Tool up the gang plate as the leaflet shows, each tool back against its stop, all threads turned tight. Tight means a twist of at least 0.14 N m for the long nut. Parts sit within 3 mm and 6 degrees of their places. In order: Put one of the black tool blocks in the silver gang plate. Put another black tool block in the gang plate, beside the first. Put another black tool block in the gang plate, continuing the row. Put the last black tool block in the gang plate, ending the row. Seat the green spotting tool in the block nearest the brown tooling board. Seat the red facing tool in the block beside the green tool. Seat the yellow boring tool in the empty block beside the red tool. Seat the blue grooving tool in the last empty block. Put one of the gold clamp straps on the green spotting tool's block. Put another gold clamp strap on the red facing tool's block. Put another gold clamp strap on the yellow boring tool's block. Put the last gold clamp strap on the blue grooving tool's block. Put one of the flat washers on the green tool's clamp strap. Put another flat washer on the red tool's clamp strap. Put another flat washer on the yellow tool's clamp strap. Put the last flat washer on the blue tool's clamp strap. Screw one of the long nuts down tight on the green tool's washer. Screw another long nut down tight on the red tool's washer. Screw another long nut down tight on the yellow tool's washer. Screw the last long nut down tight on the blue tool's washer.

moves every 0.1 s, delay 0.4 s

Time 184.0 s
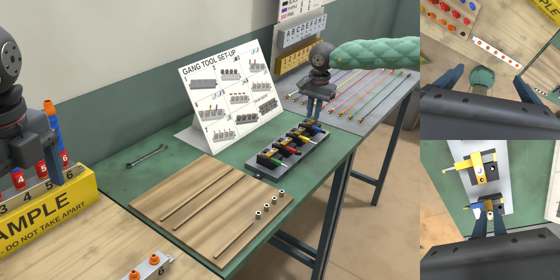C532 R589656534500600499424500565015e684571455 L436591349500600500539500592110e437554223

R501503499
hold
hold
hold
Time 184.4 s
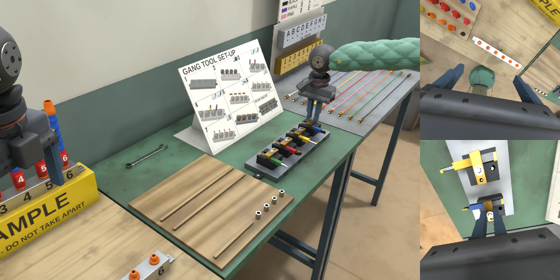C532 R589657534500600500424500565015e684571455 L436591349500600500539500592110e437554223

R500499498500500500509
hold
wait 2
R501495499
R501492499
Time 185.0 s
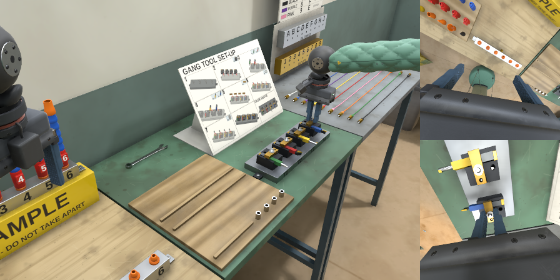C532 R589658534500600500424500565015e684571455 L436591349500600500539500592110e437554223

R501487498
R500483497500499500500
R497484491500496500500
R492491482500491500500
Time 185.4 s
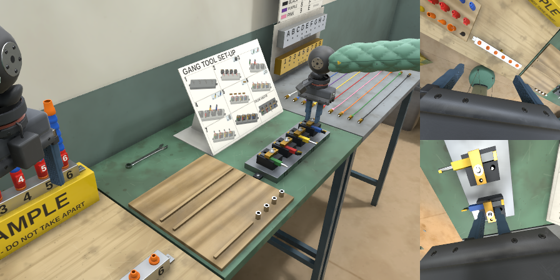C532 R589658534500600499424500565024e684571455 L436591349500600500539500592110e437554223

R487496469500484500500
R481498457500477500500
R478498449500473500500e499502501
R476497446500472500500e499505502
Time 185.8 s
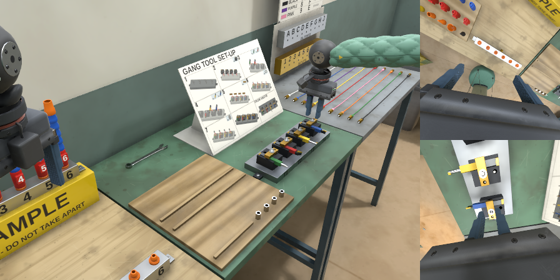C532 R588653532500600499421500562024e685570454 L436591349500600500539500592110e437554223

R476497445500472501500e497506503
R476499445499472501500e494507505
R476499446499472500500e492509507
R475498445500471500500e489510509
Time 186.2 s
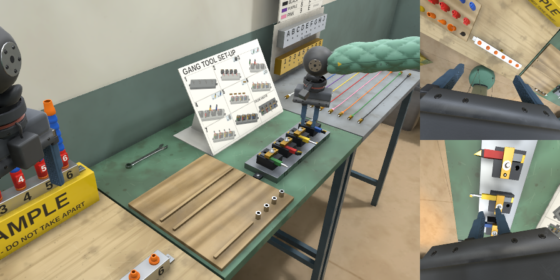C532 R579652513500600500405500531024e687568452 L436591349500600500539500592110e437554223

R476498445500471500500e487511510
R476498444499471500500e484514512
R475501443499471500500e482517514
R476503445500471500500e477521516
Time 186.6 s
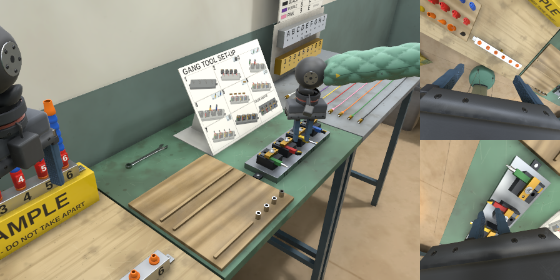C532 R568652490500600500401500490024e687569453 L436591349500600500539500592110e437554224

R478510450500473500500
R481517457499477500500
R487518468499484500500
R492512480500491500500
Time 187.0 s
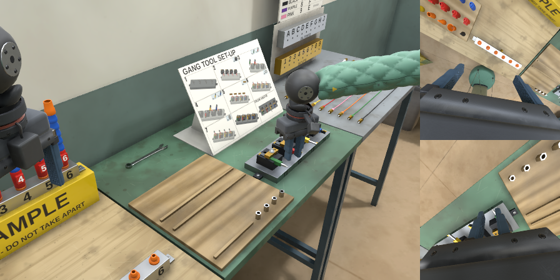C532 R558653467500600500414500449024e683572456 L436591349500600500539500592110e437554224

R497505490500496500500
R500501496
hold
hold
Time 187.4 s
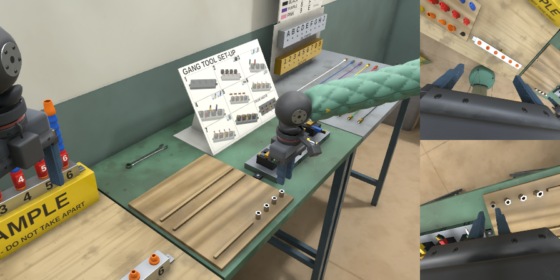C532 R550660451501600500433500426024e674580461 L436591349500600500539500592110e437554224

hold
R500502499
R500506499
R501510499
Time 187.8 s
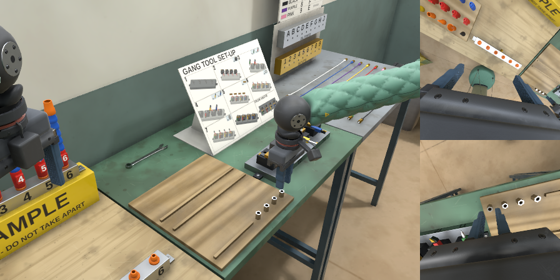C532 R550661450501600500435500424024e673581462 L436591349500600500539500592110e437554224

R501512499
R501513498
R501512498
R501508499
R500504499
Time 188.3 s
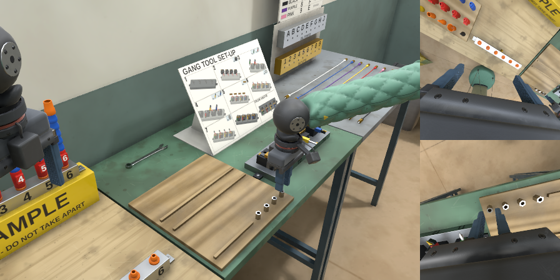C532 R550664450501600500434500424024e672581462 L436591349500600500539500592110e437554224

hold
hold
R500498499500500501486
hold
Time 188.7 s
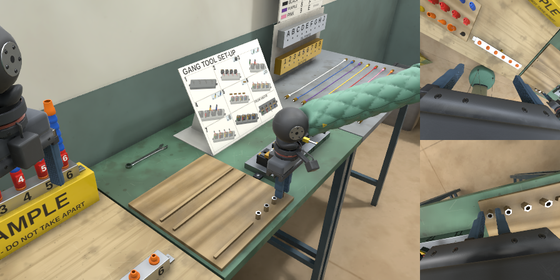C532 R550670450501600500434500425024e671582463 L436591349500600500539500592110e437554224

hold
R501498498
hold
hold
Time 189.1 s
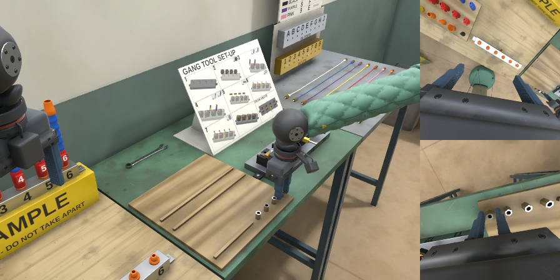C532 R550670450500600500434500425024e671582463 L436591349500600500539500592110e437554224

hold
hold
hold
R501498499500500500497
hold
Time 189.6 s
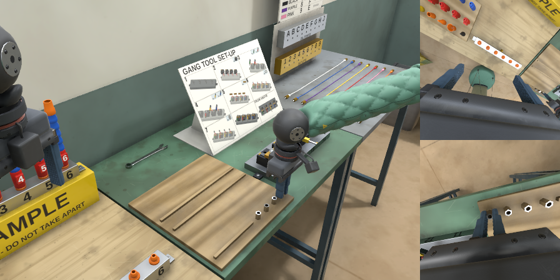C532 R550670450500600500434500425012e671582463 L436591349500600500539500592110e437554224

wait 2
R500494499
R500487500
R500473502
R500461508500499500500
R500459522500497500500
R498466536500496500500
R496479550500495500500
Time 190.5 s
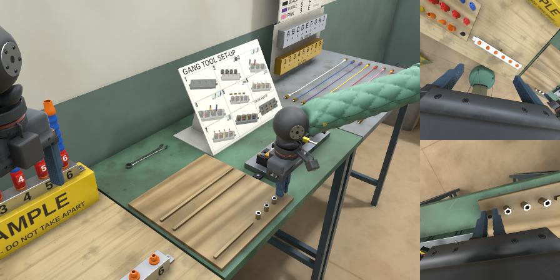C532 R550668450500600500434500425012e672582463 L436591349500600500539500592110e437554224

R496491557501495499500
R497498554501495500500
R498500543501496500500
R499499528501497500500
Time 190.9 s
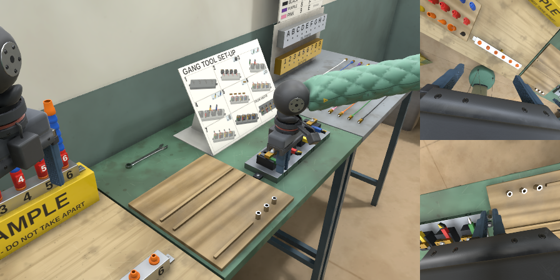C532 R549653459500600499437499422012e675579461 L436591349500600500539500592110e437554224

R500498514
hold
R500498500
hold
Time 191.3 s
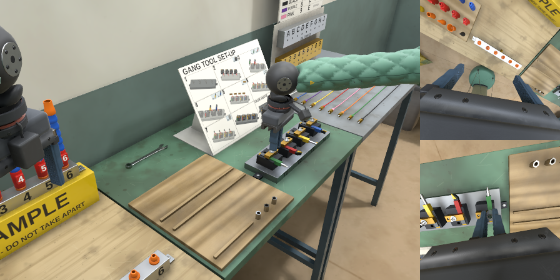C532 R547651482500600499443500418012e672581462 L436591350500600500539500592110e437554224

hold
R501502499
R501505499
R501506498
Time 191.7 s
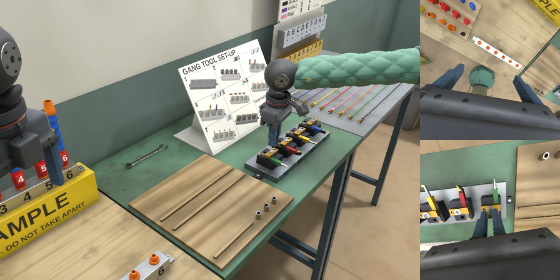C532 R547651486500600500444500417012e671581463 L436591349500600500539500592110e437554223

R500504498
R501503499
R501502499
R501502499
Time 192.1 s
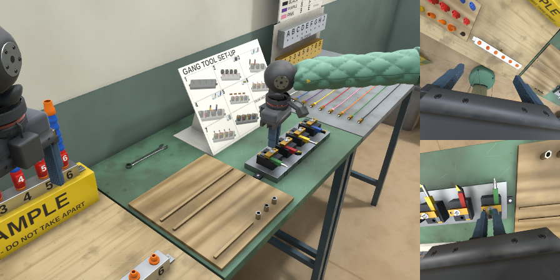C532 R547653486500600500444500417012e671581463 L436591349500600500539500592110e437554224

R501502499
hold
R501501499500503500500e495509503
R501501499500523500500e495509503
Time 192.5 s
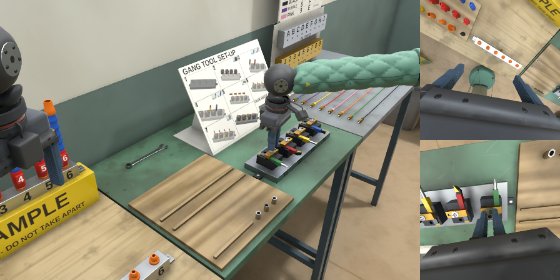C532 R547655486500600500444500417012e671582463 L436591349500600500539500592110e437554224

R501501499500544500500
R501501499500554500500
R501501499500557500500
R501501499500557500500
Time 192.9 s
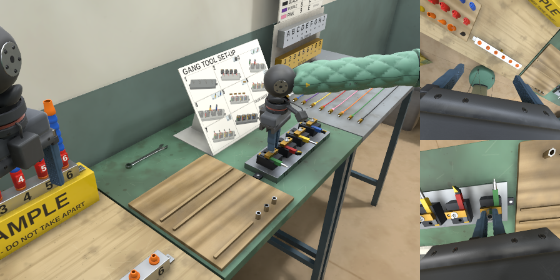C532 R547655486500600500442500418012e671582463 L436591349500600500539500592110e437554224

R500501499500557500500
R500501499500557500500
R500501499500558500500
R501501499500558500500
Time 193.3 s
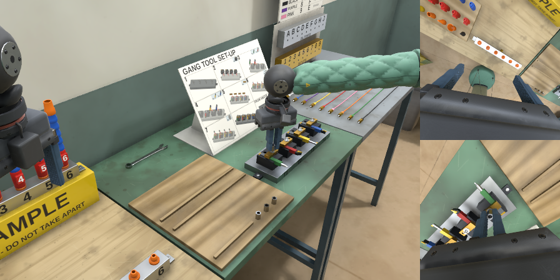C532 R547655486500600500403500476012e671582463 L436591349500600500539500592110e437554224

R501501499500556500500e495508503
R501501499500557500500
R500501499500557500500
R500501499500557500500
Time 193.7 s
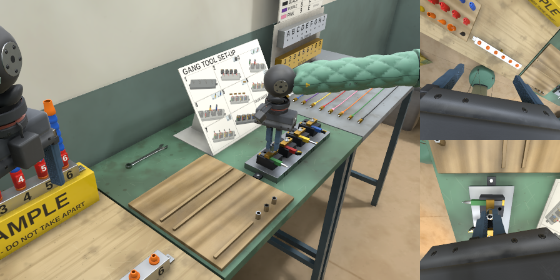C532 R547655486500600500417500556012e671582463 L436591349500600500539500592110e437554224

R501501499500557500500
R501501500500556500500
R501501500500557500500
R501501499500556500500
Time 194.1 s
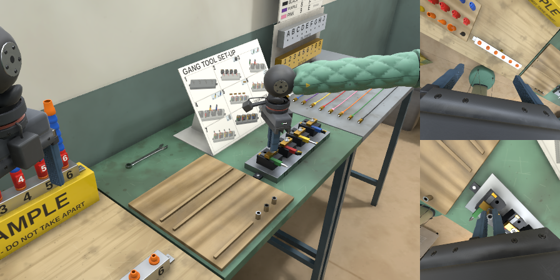C532 R547655486500600500485500599012e671582463 L436591349500600500539500592110e437554224

R501501499500557500500
R501501499500557500500e493510504
R501501499500556500500
R501501499500557500500
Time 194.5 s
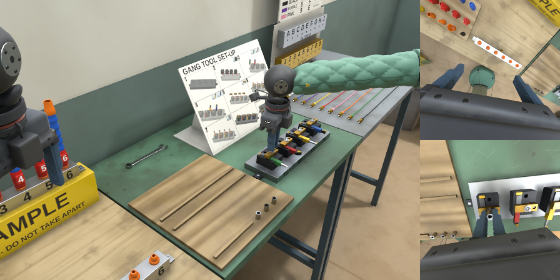C532 R547655486500600500563500578012e671582463 L436591349500600500539500592110e437554224

R501501499500558500500
R501501499500556500500
R501501499500558500500
R501501499500555500500
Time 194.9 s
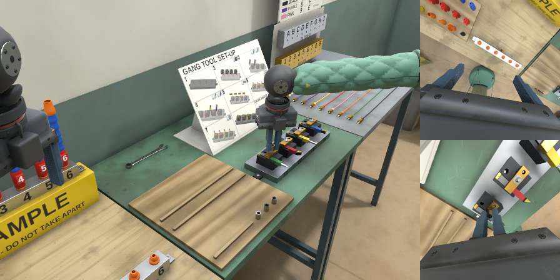C532 R547655486500600500600500507012e671583463 L436591349500600500539500592110e437554224

R501501499500539500500
hold
R501501499500504500500
hold
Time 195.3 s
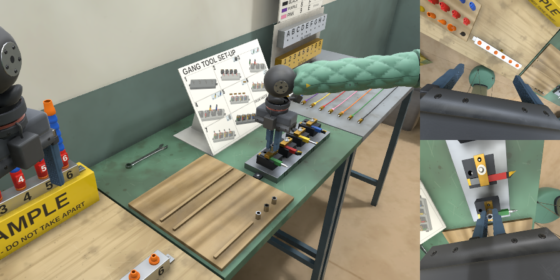C532 R547656486500600500572500431012e671582463 L436591349500600500539500592110e437554224

hold
R501501499500500500509
hold
hold
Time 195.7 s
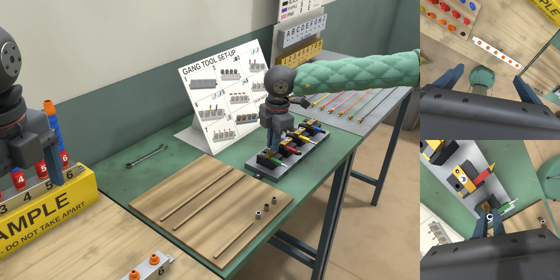C532 R547656486500600500544500410012e671582463 L436591349500600500539500592110e437554224

hold
R501497498500498500500
R500496498500481500500
R500495499500460500500
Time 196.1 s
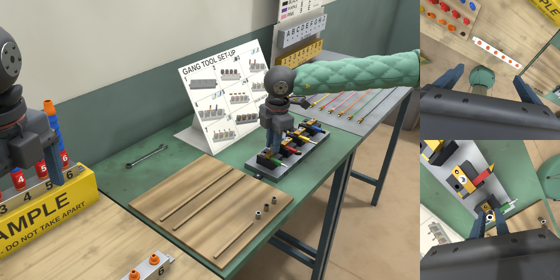C532 R547656486500600500544500410021e671582463 L436591349500600500539500592110e437554224

R500496499500447500500
R500498499500444500500
R500499498500444500500e496508503
R501498498500443500500
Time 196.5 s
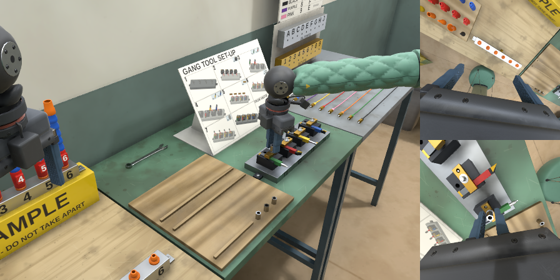C532 R547656486500600500553500415021e671582463 L436591349500600500539500592110e437554224

R501497499500443501500
R501498499500443500500
R501498499501445500500
R500499499500444500500
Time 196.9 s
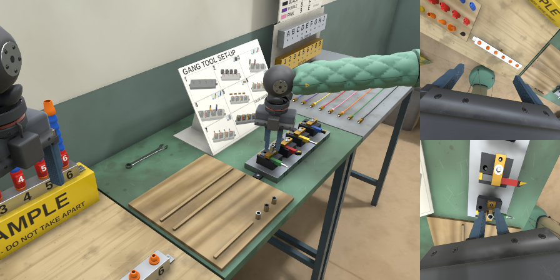C532 R547656486500600500598500479021e671582463 L436591349500600500539500592110e437554224

R501498499500444500500
R501498498500444501500
R501498498500444501500
R500498498500444500500e493510504
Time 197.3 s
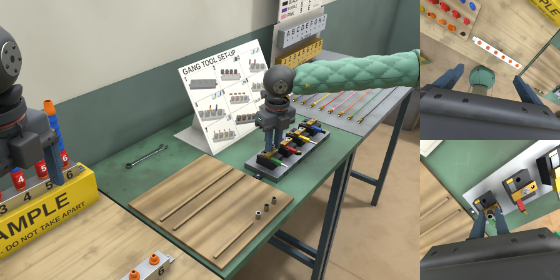C532 R547655486500600500581500558021e671582463 L436591349500600500539500592110e437554224

R500498499500445500500
R500498499500443500500
R501499499500443500500
R501498499500442500500
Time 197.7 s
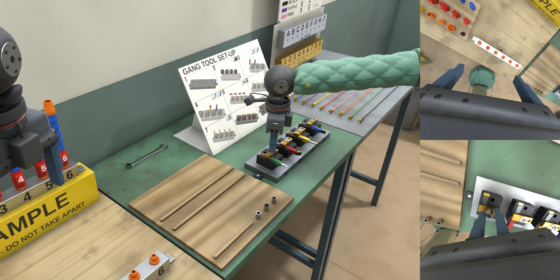C532 R547656486500600500511500599021e671581463 L436591349500600500539500592110e437554224

R501498499500444500500
R501498499500445500500
R501498498500444500500
R501498499500443500500
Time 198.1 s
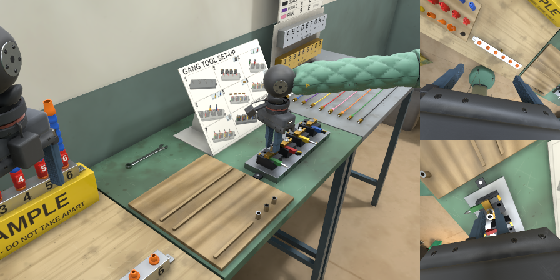C532 R547656486500600500434500575021e671582463 L436591349500600500539500592110e437554224

R500498499500443500500
R500498499500443500500e493510504
R500498498500444500479
R501498499500457500500
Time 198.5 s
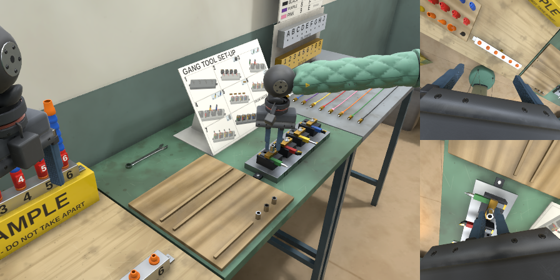C532 R547655486500600500400500503021e671582463 L436591349500600500539500592110e437554224

R502499499500480500500
hold
hold
R501498499500515500500
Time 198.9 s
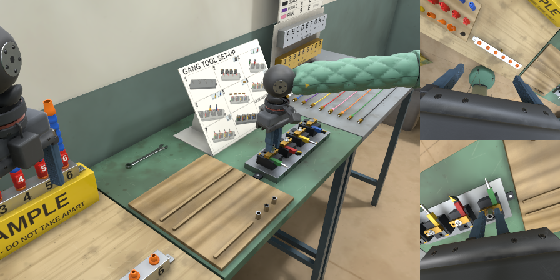C532 R547655486500600500431500428021e671583463 L436591349500600500539500592110e437554224

R501499499500537500500
R501499499500552500500
R501499499500555500500
R501499499500557500500
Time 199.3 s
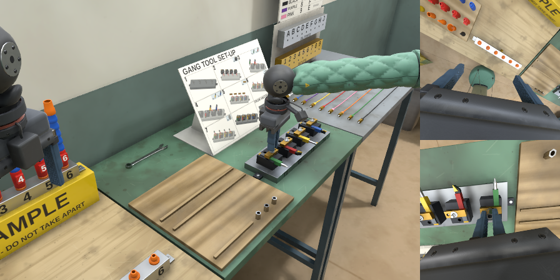C532 R547655486500600500445500417012e671583463 L436591349500600500539500592110e437554224

R501499498500556500500
R501499498500558500500
R501499498500557500500
R500499498500555500500e493509504
